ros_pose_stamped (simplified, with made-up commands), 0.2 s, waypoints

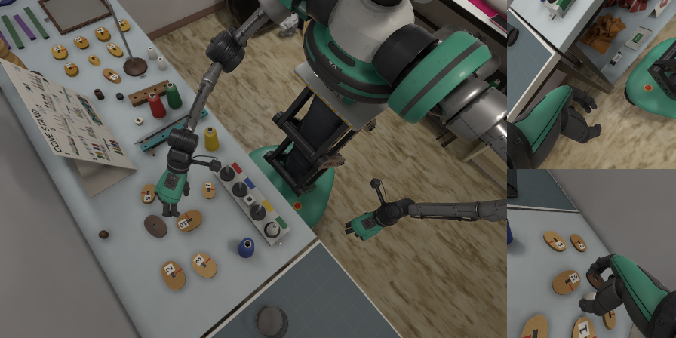R 585 -34 861, 2 4 -100, 89 46 3, 51, tips 15 13 124, 24 80 126, 6 80 125, -10 41 66, -21 39 60. L 118 364 716, -33 8 -94, -91 24 33, 30, tips 15 -24 124, 24 -69 125, 7 -69 126, -10 -40 66, -22 -39 59. Base. Camera 617 266 1698, -31 -28 -91, -78 62 7
right_pose: {position: {x: 0.5845, y: -0.0343, z: 0.8606}, orientation: {x: -0.519, y: -0.854, z: -0.021, w: 0.002}}
right_gripper: {position: 0.0515}
right_thumb: {thumb_x: 0.0148, thumb_y: 0.0132, thumb_z: 0.1244}
right_index: {index_x: 0.0239, index_y: 0.0796, index_z: 0.1256}
right_middle: {middle_x: 0.0065, middle_y: 0.0797, middle_z: 0.1250}
right_ring: {ring_x: -0.0099, ring_y: 0.0406, ring_z: 0.0658}
right_little: {little_x: -0.0211, little_y: 0.0387, little_z: 0.0597}
left_pose: {position: {x: 0.1181, y: 0.3642, z: 0.7162}, orientation: {x: 0.601, y: -0.781, z: -0.131, w: 0.108}}
left_gripper: {position: 0.0304}
left_thumb: {thumb_x: 0.0150, thumb_y: -0.0239, thumb_z: 0.1244}
left_index: {index_x: 0.0239, index_y: -0.0693, index_z: 0.1254}
left_middle: {middle_x: 0.0066, middle_y: -0.0693, middle_z: 0.1255}
left_ring: {ring_x: -0.0098, ring_y: -0.0405, ring_z: 0.0662}
left_little: {little_x: -0.0217, little_y: -0.0393, little_z: 0.0592}
base: {forward: 0.0000, left: 0.0000, turn_left: 0.000}

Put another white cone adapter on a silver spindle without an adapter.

right_pose: {position: {x: 0.6080, y: -0.0645, z: 0.8535}, orientation: {x: -0.540, y: -0.842, z: -0.006, w: 0.004}}
right_gripper: {position: 0.0508}
right_thumb: {thumb_x: 0.0149, thumb_y: 0.0140, thumb_z: 0.1245}
right_index: {index_x: 0.0238, index_y: 0.0795, index_z: 0.1255}
right_middle: {middle_x: 0.0064, middle_y: 0.0797, middle_z: 0.1250}
right_ring: {ring_x: -0.0099, ring_y: 0.0406, ring_z: 0.0644}
right_little: {little_x: -0.0208, little_y: 0.0387, little_z: 0.0598}
left_pose: {position: {x: 0.1184, y: 0.3644, z: 0.7157}, orientation: {x: 0.598, y: -0.783, z: -0.130, w: 0.107}}
left_gripper: {position: 0.0308}
left_thumb: {thumb_x: 0.0152, thumb_y: -0.0237, thumb_z: 0.1244}
left_middle: {middle_x: 0.0066, middle_y: -0.0694, middle_z: 0.1255}
left_ring: {ring_x: -0.0098, ring_y: -0.0405, ring_z: 0.0659}
left_little: {little_x: -0.0215, little_y: -0.0393, little_z: 0.0593}
base: {forward: 0.0000, left: -0.0002, turn_left: 0.000}
